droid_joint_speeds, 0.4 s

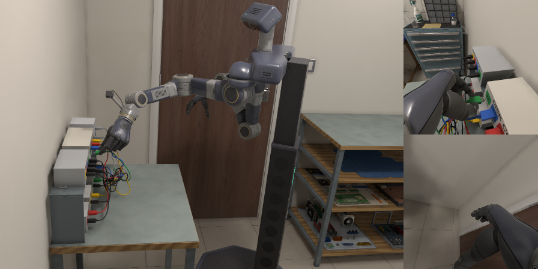R joints 27 5 -3 128 14 -98 -17, 390 -279 133, 0 0 -100, 100 0 0, 96, tips 15 -12 123, 21 106 124, 4 106 125, -13 107 122, -28 104 102. L joints -20 83 92 88 78 39 -102, 496 549 218, 51 34 -79, 56 -83 0, 4, tips 15 -34 124, 16 -62 125, 6 -45 62, -10 -43 56, -22 -42 51. Torso joints 660. Base. Camera -224 1760 834, 26 -90 -36, -95 -30 8

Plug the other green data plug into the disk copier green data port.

[0.00, 0.00, 0.00, 0.00, 0.00, 0.00, 0.00, 0.00, 0.000, 0.000, 0.000, 0.000, 0.000, 0.000, 0.000, 0.000, 0.000, 0.000, 0.000, 0.000, 0.000, 0.000, 0.000, -0.02, -0.01, 0.05, 0.04, 0.13, -0.16, -0.07, 1.00, 0.000, 0.000, 0.000, 0.000, 0.000, 0.000, 0.000, 0.000, 0.000, 0.000, 0.000, 0.000, 0.000, 0.000, 0.000, 0.000, 0.000, 0.000, 0.000]
